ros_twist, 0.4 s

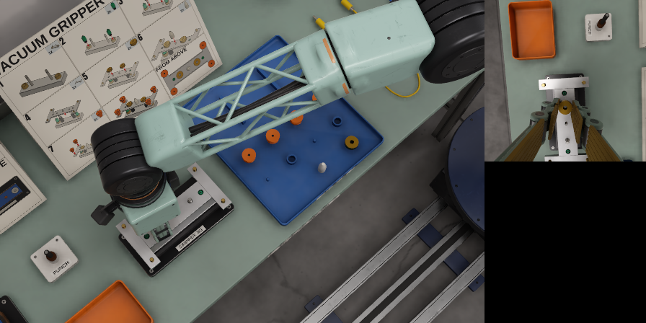R 1012 -420 100, 0 0 -100, -21 -98 0, 27. Base. Camera 1113 -64 1301, -24 -27 -93, -75 66 0

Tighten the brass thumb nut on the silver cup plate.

twist: {linear: {x: 0.000, y: 0.000, z: 0.000}, angular: {x: -0.01, y: 0.01, z: 0.01}}
gripper: {position: 0.042}
cmd_vel: {linear: {x: 0.000, y: 0.000}, angular: {z: 0.002}}
